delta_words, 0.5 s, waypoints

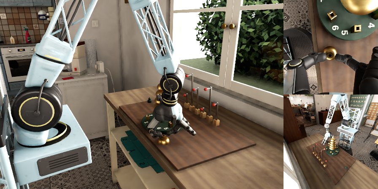R 89 483 832, -7 97 25, 96 0 29, 22, tips 0 -24 158, 30 125 157, 0 22 160, -30 125 157. Base. Camera 529, -1 33 94, 100 2 0

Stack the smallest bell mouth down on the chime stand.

R down 1 close 12t500504500i500500500m500493500r500500499 B500500500
